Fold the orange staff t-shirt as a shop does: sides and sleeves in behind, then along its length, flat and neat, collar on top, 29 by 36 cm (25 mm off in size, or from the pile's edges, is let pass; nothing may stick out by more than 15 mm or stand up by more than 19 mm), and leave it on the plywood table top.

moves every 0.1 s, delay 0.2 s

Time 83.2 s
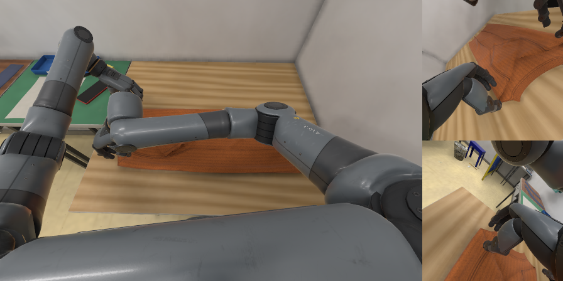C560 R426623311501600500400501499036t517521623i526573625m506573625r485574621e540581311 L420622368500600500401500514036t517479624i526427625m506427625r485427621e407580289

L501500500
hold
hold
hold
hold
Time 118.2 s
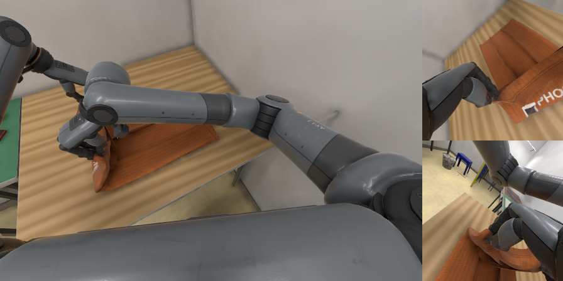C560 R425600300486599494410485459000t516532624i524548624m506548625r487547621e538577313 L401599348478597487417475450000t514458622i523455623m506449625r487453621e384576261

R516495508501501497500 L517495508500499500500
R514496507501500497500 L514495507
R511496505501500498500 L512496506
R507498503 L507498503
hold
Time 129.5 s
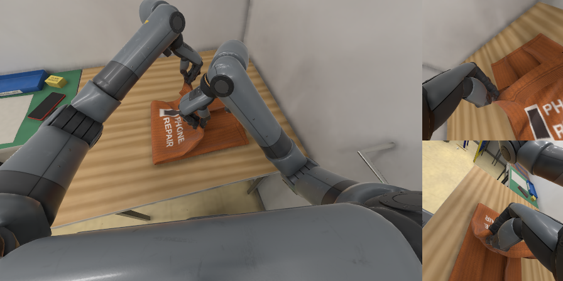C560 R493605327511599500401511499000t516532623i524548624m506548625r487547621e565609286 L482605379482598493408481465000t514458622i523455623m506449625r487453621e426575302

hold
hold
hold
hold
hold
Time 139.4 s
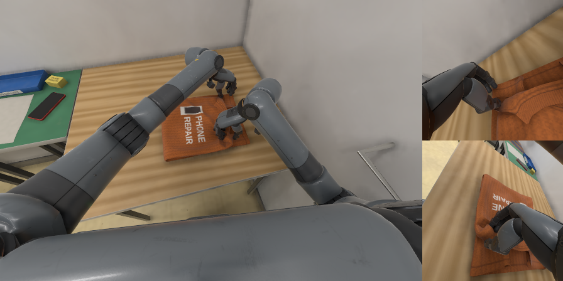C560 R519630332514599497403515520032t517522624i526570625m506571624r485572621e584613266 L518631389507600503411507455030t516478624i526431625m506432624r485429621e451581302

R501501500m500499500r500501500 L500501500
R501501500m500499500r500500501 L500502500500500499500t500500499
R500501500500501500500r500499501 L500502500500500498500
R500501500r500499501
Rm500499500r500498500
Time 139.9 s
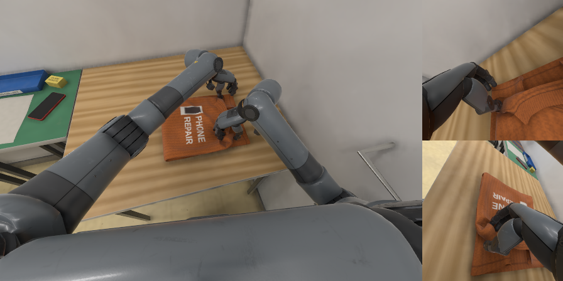C560 R519631332515599497403515521035t517521623i526572625m506572624r485576620e585613266 L519632389509600504411509456034t517479623i526428625m506428625r485428621e450583301

hold
Rr500498500
Lt499500501
Rm500501500 Lt499503501i500497500m500497500r500497500
L500497499t499510501i501491500m500491500r499491500
L500493498501501499500t500515500i501489500m500489500r499489500
L499491498t500513500
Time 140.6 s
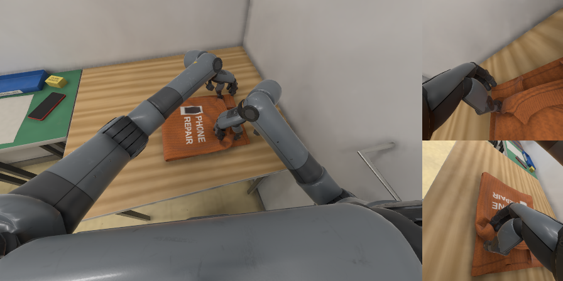C560 R519631332515599497404515522034t517521623i526572625m506572624r485572621e585613265 L519632389510599504411510456037t516480624i526426625m506426625r485426621e450583301

L498491497501500499500t501505500
L497492496501500498500
L495495493501500498500t500498500r500499500e483505496
L489498487501500497500
L483499482501500497500
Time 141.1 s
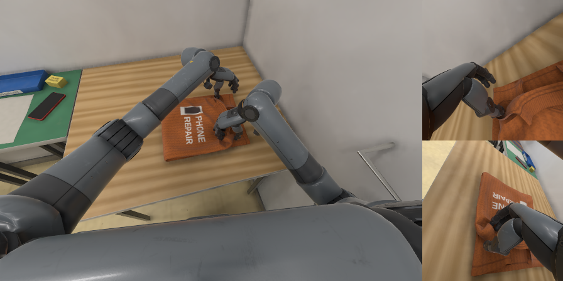C560 R519631332515599497404515522035t517521623i526572625m506572624r485572621e585613266 L518627388512599506411513456059t517492624i527417625m506416625r484416621e446585300

L481499479501500497500
L482499480501500497500
L487501485501500498500
Rr500499501 L493503490
L497506494500500499500
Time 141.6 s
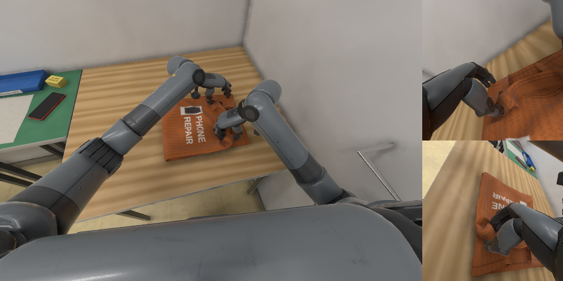C560 R520631332515599497404515522035t517521623i526572625m506572624r485572621e585613266 L509627378517598509412519457058t517491624i527417625m506416625r484416621e432593292

L499509496
L499508498
L499508498
Rr500501499 L500505499
Lt501499500
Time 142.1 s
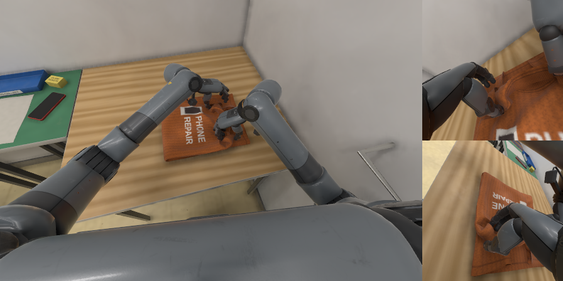C560 R519631332515599497404515522035t517521623i526572625m506572624r485571622e585613266 L507630375518598509412520457058t516491624i527417625m506416625r484416621e429596288

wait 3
Lt500500499
R501500500 L500500501500500499500
R503500499499502500500 L501500503500499499500
R505500499499503500500 L502500506500497499500
R506500499499504499500 L503500508501496499500
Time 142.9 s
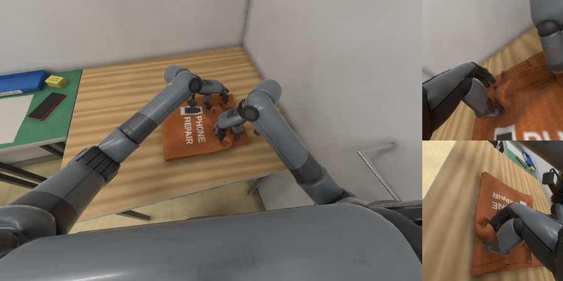C560 R520631332515599496404515522035t517521623i526572625m506572624r485572621e585613265 L507631375519598509412521457057t517490623i527417625m506416625r484416621e429597288

R507501499498505499500 L504500509501496499500
R508501498498505500500 L505499510501497499500
R509501498498506500500 L506499511501496499500t500499501
R509500498498506500500 L508499511501496499500
R509500498498506500500r500500501 L509500510501497499500
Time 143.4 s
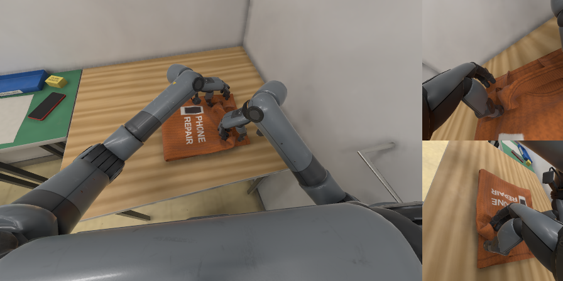C560 R524631331515599492406516530035t517521623i526572625m506572624r485572621e586613263 L510631380520597511416523451058t517491623i527417625m506416625r484416621e432596290

R508501498499505500500 L510500510501497498500
R508501498499505500500 L510500510501497498500
R508500499498505500500 L511499510502497498500e505492507
R507500499498505500500 L511500508e501490509
R506501499499504500500 L509500507501499499500e502491508
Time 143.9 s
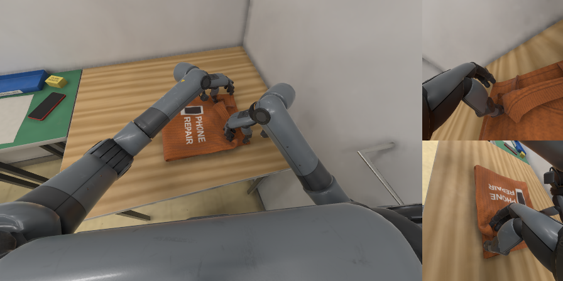C560 R528631330513598488410517540035t517521623i526572625m506572624r485572622e587613259 L515631386522597514420526446057t517490624i527417625m506416625r484416621e438595292

R504501499499503500500r500500499 L507500505501499499500e503494505
R502500500 L504500503501499499500
R501500500
hold
hold
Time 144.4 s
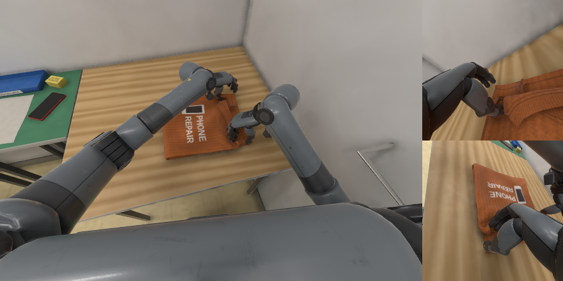C560 R530632330512598485412518545035t517521623i526572625m506572624r485572621e587614257 L519631389523596516421528445058t517491624i527417625m506416625r484416621e439591296

L500500500t499499499
hold
R501500500 L501500501
R503500500500502500500 L504500502t500499500
R506501499500504500500 L508500503
R508501499500505500500 L510500503501500499500
R509501499500506500500 L511500503
R510501499500506500500 L511501504501500499500
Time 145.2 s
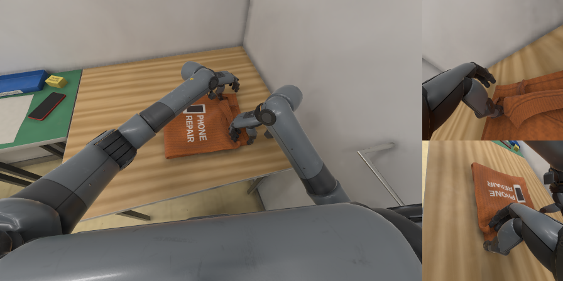C560 R532632329512598485414518548035t517521623i526572625m506572624r485572621e588614256 L521631390523596516422528445058t516491623i527417625m506416625r484416621e441590296

R510501500500506500500e499502490 L512500504
R510501500500506500500m500499500 L512500504501500499500
R510501499500506500500 L511500504501500499500t500498501
R509501499501506500500 L511500504501500499500
R508501499501505500500 L510500503501500499500
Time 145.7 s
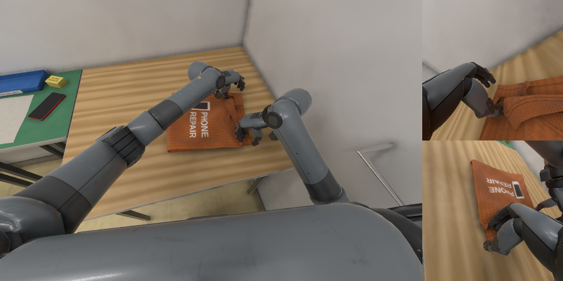C560 R538632329510598484420517558035t517521623i526572625m506572624r485572621e588614251 L527631392525595517422530445058t516491623i527417625m506416625r484416621e447588298

R507501499500504500500 L509501503501500499500t501497500
R505501500500503500500m500501500 L506501503
hold
hold
hold
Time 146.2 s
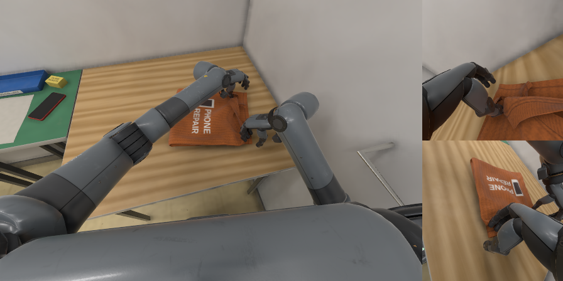C560 R541633329508598484425517564035t517521623i526572625m506572624r485572621e589614247 L532631394526595519423532445057t517490624i527417625m506416625r484416621e452586299

hold
hold
Lt500500499
hold
L500500500
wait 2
L500498501501500499500t500500501
L501496501501500498500
L502496501501500497500
L503496501501500497500
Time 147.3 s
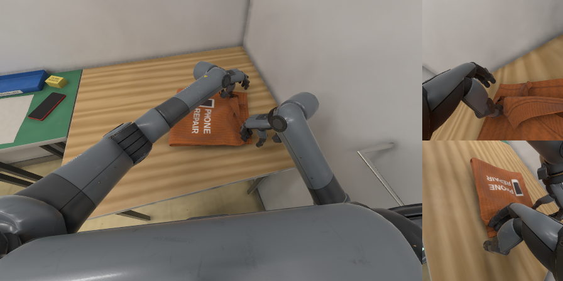C560 R541633329508598484425517564035t517521623i526572625m506572624r485572621e589614247 L532630394527594519423533446057t517490623i527417625m506416625r484416621e452586299

L504496502502500498500
L505496502502500498500
L506498502502500498500
L507499503502500497500t500499500
L508499503
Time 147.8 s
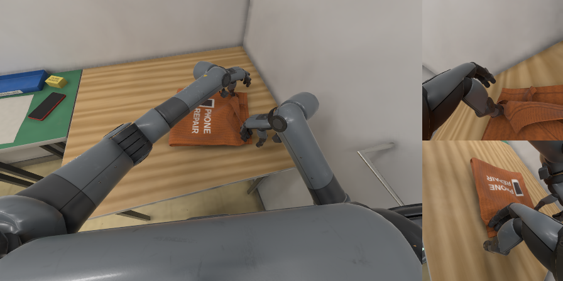C560 R541633329508598484425517564035t517521623i526572625m506572624r485572621e589614247 L534628395531593522424538446058t517491624i527417625m506416625r484416621e452586299

L509499503501500498500
L508499503501500498500
L506500503501500499500
hold
hold
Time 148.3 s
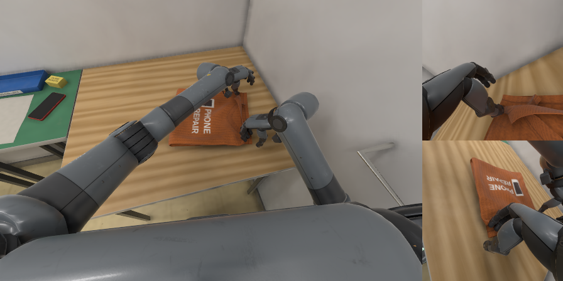C560 R541633329508598484425517564035t517521623i526572625m506572624r485572621e589614247 L538628397534591524426542447057t517490624i527417625m506416625r484416621e456585299

hold
L500500500
Lt499500500
Lt499500499
hold
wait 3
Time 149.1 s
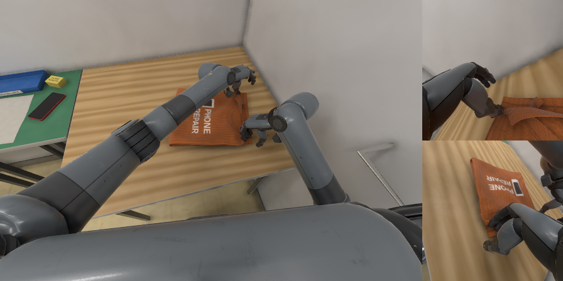C560 R541633329508598484425517564035t517521623i526572625m506572624r485572621e589614247 L539627397535591524426542448057t516490623i527417625m506416625r484416621e457584299

L502500500501500499500
L505500501
L508501501t500500501
L509501501501500499500e506493503
L509500501e505492504
L508501502501500499500t501500500e507493503
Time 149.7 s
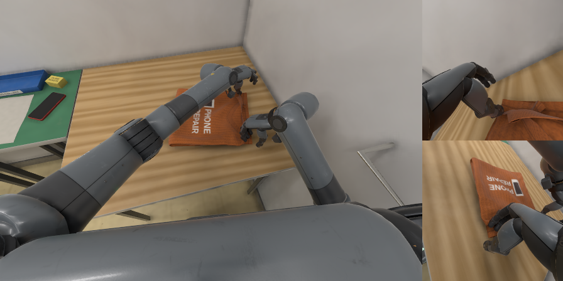C560 R541633329508598484425517564035t517521623i526572625m506572624r485572621e589614247 L542628397536590525427544448057t516490623i527417625m506416625r484416621e459583300

L508501502e508493502
L506500501e506494502
Le503496501
L501500500
hold
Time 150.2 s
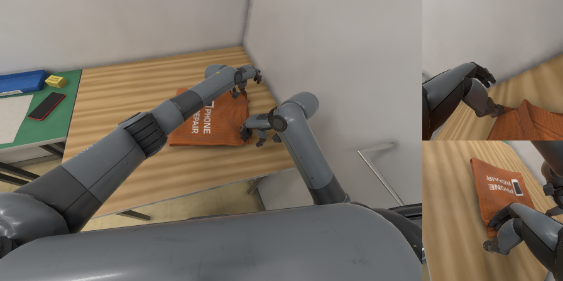C560 R541632329508598484425517564035t517521623i526572625m506572624r485572621e589614247 L546628398537589526427545449057t517490624i527417625m506416625r484416621e463579301

L500500500
hold
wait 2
R500499501 L499495500
R499498502 L498490499e489500503
R498498503499501499500 L497488498499500501500e485497505
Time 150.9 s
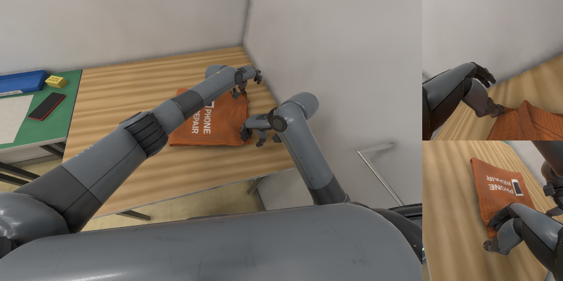C560 R541633329508598484425517564035t517521623i526572625m506572624r485572621e589614247 L546628398537589526427545448057t517490624i527417625m506416625r484416621e463579301

R498498503 L496487498e486497504
R498498503 L495487498499500501500
R498498503 L493488497499500502500
R497499502 L488489497499500502500
R497499502 L483490496499499501500
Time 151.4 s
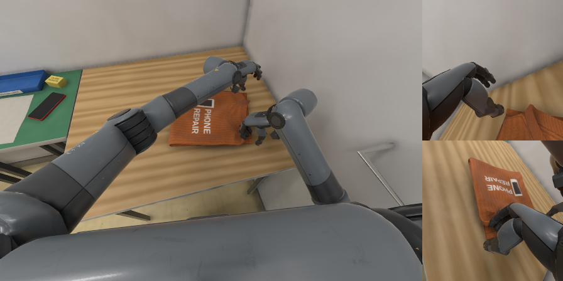C560 R540632330509598483426518564035t517521623i526572625m506572624r485572621e588614249 L544621397535590525426543448057t517490624i527417625m506416625r484416621e457578303

R497499501 L475490495498499501500
R496499499 L468490493498499501500
R495500498 L461491491499498501500
R495501497 L456491491499498502500
R495501496 L453492490498498502500
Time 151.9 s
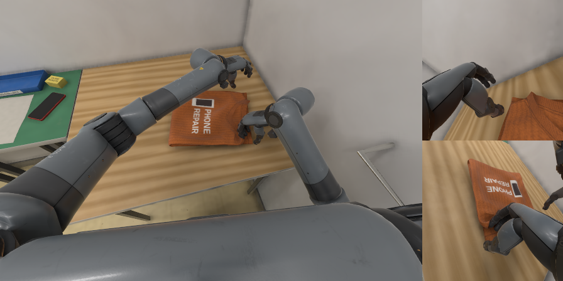C560 R539631331509598483426518564035t517521623i526572625m506572624r485572621e588614251 L530615394532592524426540446057t517490624i527417625m506416625r484416621e443581302

R495501496 L451493490498498502500
R497501497 L451495490498498502500
R499501497 L453497491498498501500
R500501496 L457499492498498501500
R501501496 L460500493497498502500
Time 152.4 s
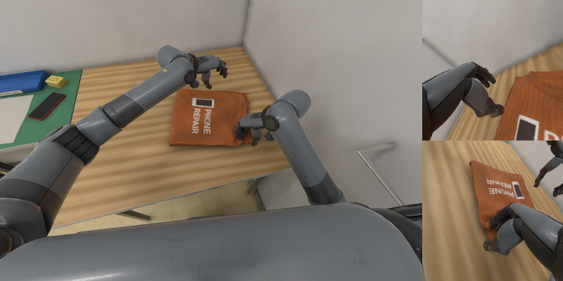C560 R537632329509598483426518564035t517521623i526572625m506572624r485572621e587615250 L504612389528593523427536442057t517490624i527417625m506416625r484416621e421584295

R502501495 L462500493498498502500
R502501495 L463500494498499502500
R502501494 L463501494498499502500
R502500494 L465500495498498502500
R502500494 L467500495498498502500
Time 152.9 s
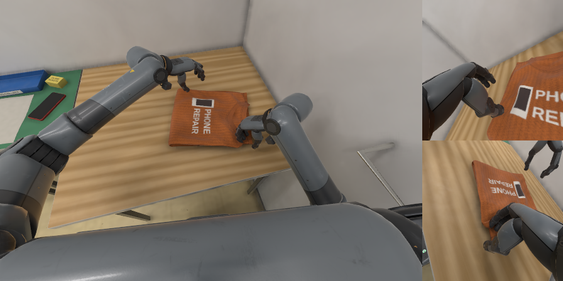C560 R537632327509598483426518564035t517521623i526572625m506572624r485572621e588614247 L482612385524595521428531438057t517490624i527417625m506416625r484416621e406582287

R503501494 L469500495498499502500
R503501494 L471500496498499501500
R503500494 L472501496498499501500
R503500495m500499500 L475500496499499501500
R503500495 L478500497499499501500
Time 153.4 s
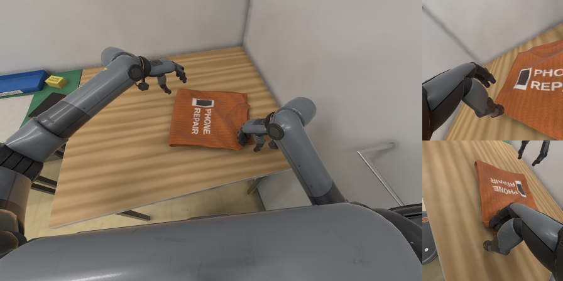C560 R539633323509598483426518564035t517521623i526572625m506572624r485572621e589614244 L465612382521596518429528435057t517490624i527417625m506416625r484416621e397579280

R503500495 L480500498499499501500
R503500496 L483500498499499502500
R502500498m500501500 L490500498
hold
hold
